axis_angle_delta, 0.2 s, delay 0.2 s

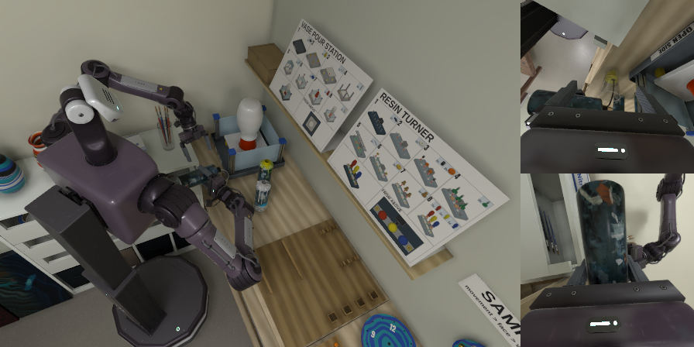R 386 -49 163, 19 98 3, 9 -5 99, 64. L 481 30 162, -18 -47 -86, 97 -22 -8, 110. Base. Camera -219 -591 1174, 58 25 -78, 50 -86 9

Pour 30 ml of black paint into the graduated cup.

right position: -0.2 0.0 -0.7; rotation: -0.48 -0.88 0.00 4.8; gripper: 5.4
left position: 0.0 0.0 0.0
base: 0.0 0.0 0.0
